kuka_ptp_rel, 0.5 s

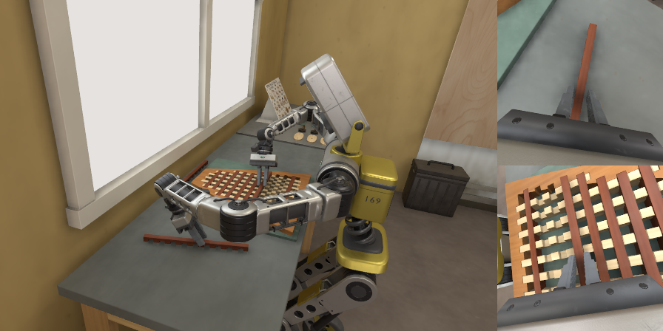R joints 111 56 -119 121 -58 55 -38, 339 -119 48, -15 50 -85, 99 1 -17, 15. L joints 89 50 -95 78 -68 106 -135, 419 291 28, -48 -13 -87, -26 97 0, 25. Torso joints 328. Base. Camera 73 1024 670, 25 -87 -42, -95 -31 8

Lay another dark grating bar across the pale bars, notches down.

R: PTP_REL {A1 1.01, A2 2.90, A3 -2.53, A4 6.99, A5 -11.84, A6 -6.44, A7 5.18}
R: GRIP(0.0)
L: PTP_REL {A1 -0.38, A2 0.07, A3 -0.08, A4 0.05, A5 -0.22, A6 -0.43, A7 -0.17}
